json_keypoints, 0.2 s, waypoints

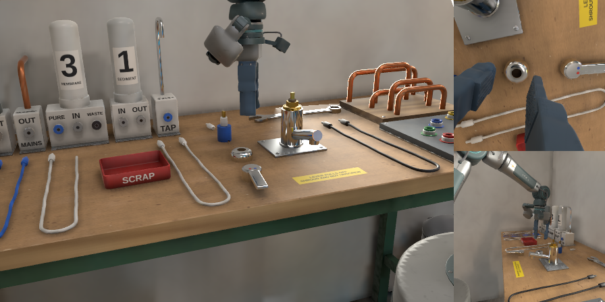R 474 276 116, -7 2 -100, -93 35 8, 41. Camera -399 479 360, 92 -16 -35, -19 -98 -3
{"arm": {"points": [482.8, 273.6, 235.9, 502.3, 264.8, 114.0, 445.4, 286.5, 118.6]}}

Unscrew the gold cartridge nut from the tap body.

{"arm": {"points": [494.2, 260.9, 265.8, 506.9, 245.6, 143.8, 466.3, 289.4, 148.8]}}
